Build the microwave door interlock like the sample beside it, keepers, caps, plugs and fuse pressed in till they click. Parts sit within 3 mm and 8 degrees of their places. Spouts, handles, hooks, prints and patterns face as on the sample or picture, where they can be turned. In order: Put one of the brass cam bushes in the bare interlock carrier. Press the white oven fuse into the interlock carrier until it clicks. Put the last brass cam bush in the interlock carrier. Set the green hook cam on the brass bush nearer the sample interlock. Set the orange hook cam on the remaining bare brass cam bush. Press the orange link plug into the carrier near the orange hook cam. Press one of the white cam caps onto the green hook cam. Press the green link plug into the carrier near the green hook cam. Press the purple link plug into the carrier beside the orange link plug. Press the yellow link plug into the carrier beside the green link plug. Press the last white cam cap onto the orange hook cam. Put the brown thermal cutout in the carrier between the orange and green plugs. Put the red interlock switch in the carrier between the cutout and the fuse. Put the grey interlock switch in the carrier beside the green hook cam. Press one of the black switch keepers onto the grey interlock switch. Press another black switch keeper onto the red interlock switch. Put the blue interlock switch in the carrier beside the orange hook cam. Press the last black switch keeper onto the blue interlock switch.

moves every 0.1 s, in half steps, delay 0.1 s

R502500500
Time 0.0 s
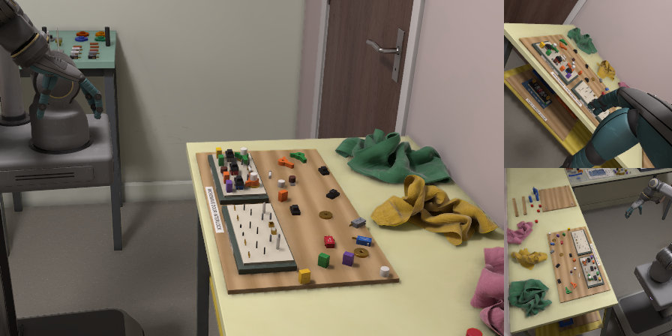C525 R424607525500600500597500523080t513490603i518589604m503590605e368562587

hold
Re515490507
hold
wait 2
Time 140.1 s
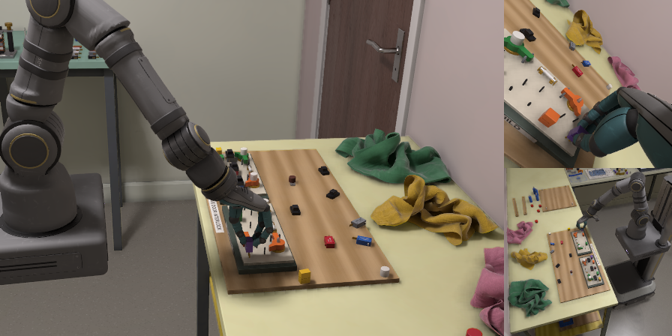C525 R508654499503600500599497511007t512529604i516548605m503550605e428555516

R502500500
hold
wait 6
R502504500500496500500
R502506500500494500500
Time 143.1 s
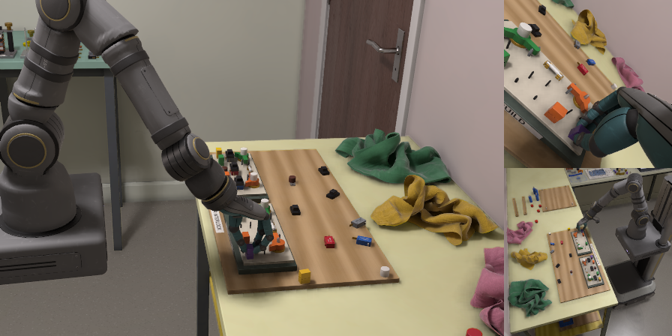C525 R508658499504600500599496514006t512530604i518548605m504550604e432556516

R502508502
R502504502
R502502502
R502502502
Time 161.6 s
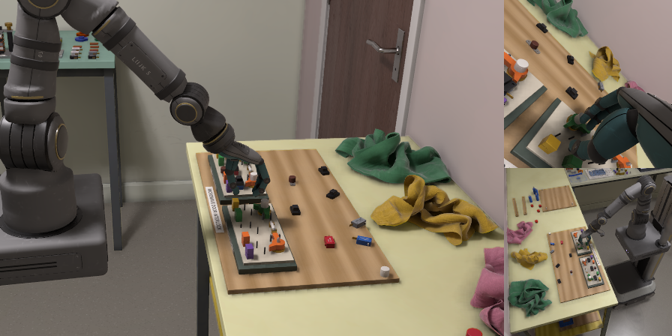C525 R509649536503600501600497510025t513521604i518558606m504558605e421554528

R573496446500506502500e560516512
R586496437500506502500
R595498428500508500500
R601500424500508500500
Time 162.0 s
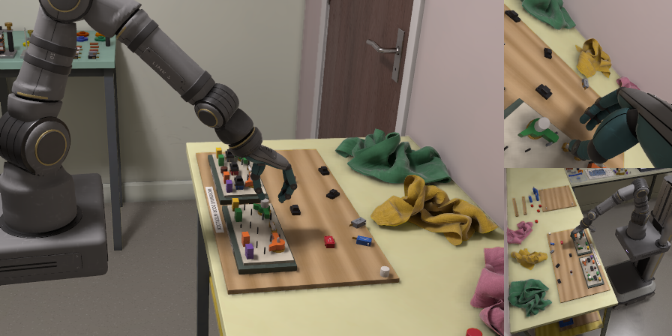C525 R522648527502600500600498506025t513521604i518558606m504558605e433558531

R601500424500508500500
R603500423500508500500
R603500423500508500500
R603500423500508500500
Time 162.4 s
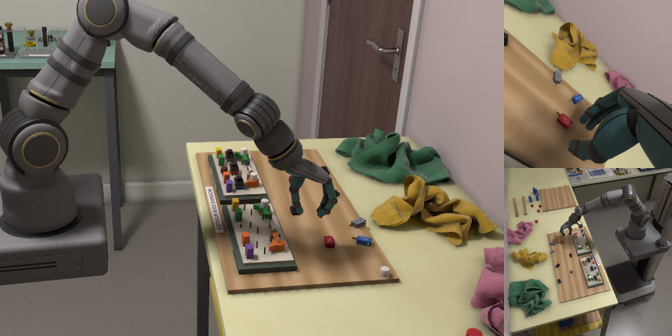C525 R540648513501600500600499502025t513521604i518558606m504558605e449567531

R601504424500508500500
R599508424500508498500
R590522431500508498500
R576534440500508498500
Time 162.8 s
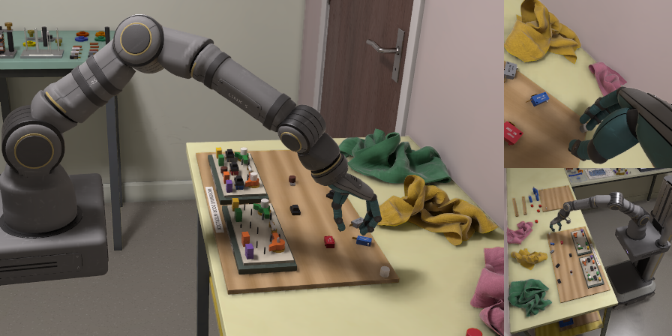C525 R558649500500600501600500497025t513521604i518558606m504558605e464582525

R556544458500508500500
R534544475498508500500
R517534490498508500500
R506518495
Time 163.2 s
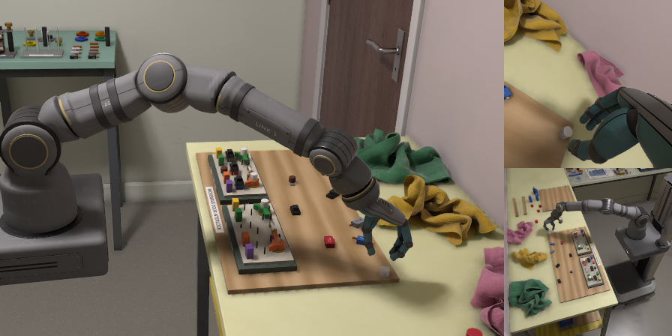C525 R567657493499600500600501493025t513521604i518558606m504558605e470593520

R502506500500502498500
hold
R500498500
hold
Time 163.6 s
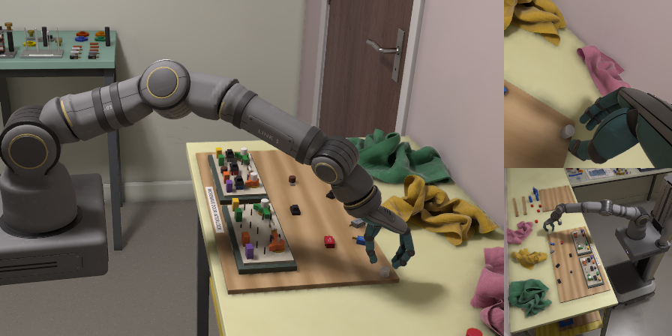C525 R568658493500600500600500491025t513521604i518558606m504558605e471593520

hold
R505508508
R507518513
R507524513
R505522508
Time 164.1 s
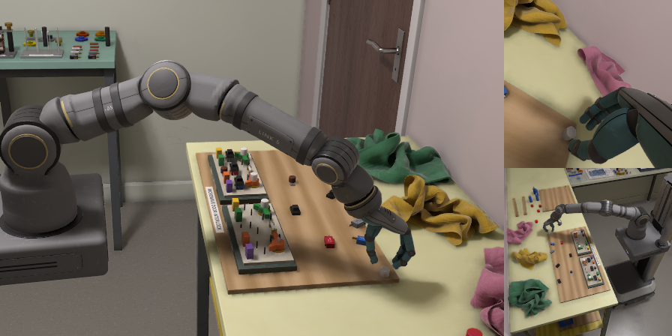C525 R569660494500600500600500491025t513521604i518558606m504558605e471595521

R502520502e505514506
R500518500
R500512500
hold
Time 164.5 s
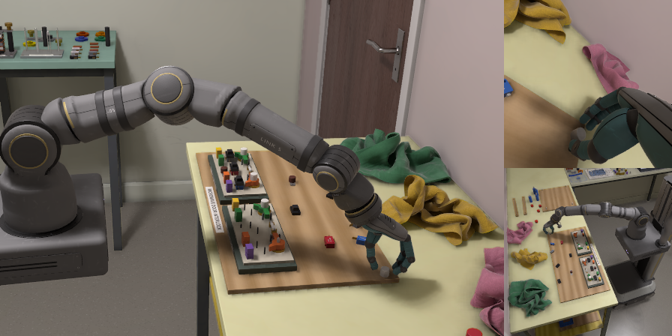C525 R569663495500600500600500491025t513521604i518558606m504558605e472597522

hold
hold
Rt500501501i500496500m500497500
Rt500503501i500494500m500495500
Rt500504500i500494500m500495500
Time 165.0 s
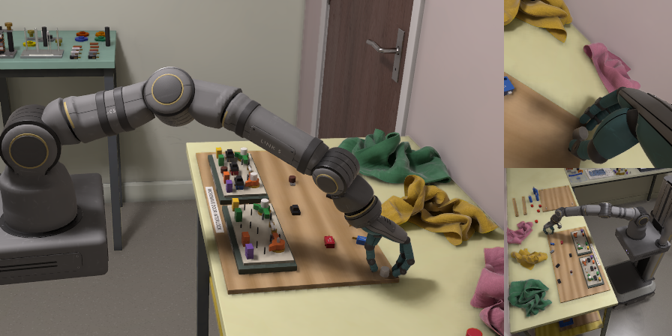C525 R569664495500600500600500491023t513521605i518556606m504556605e472597522

Rt500506500i500494500m500495500
Rt500506500i500494500m500495500
Ri500494500m500495500
Rt500500499i500498500m500495500
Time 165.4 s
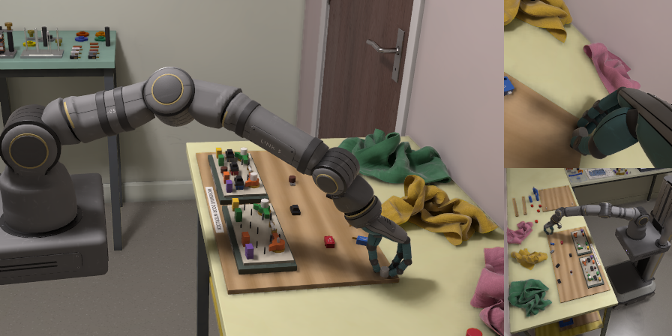C525 R569664495500600500600500491011t513526605i518550606m504550606e472597522

Rt500505498i500496498m500499499
Rt501510497i500495497m500499498
Rt501514496i499493497m500498498
hold
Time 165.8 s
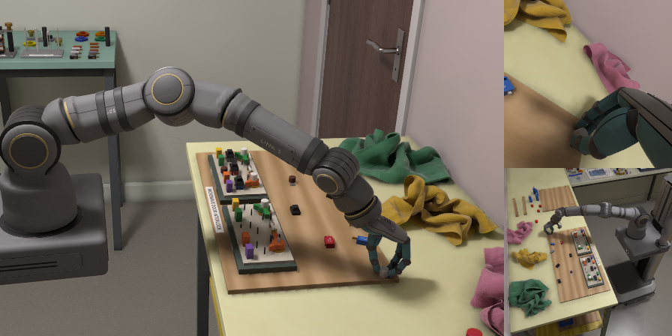C525 R569664495500600500600500491009t513527604i518548605m504550605e472597522

Rt500509498i499495499
Rt500506499i500496499
hold
Rt500507498
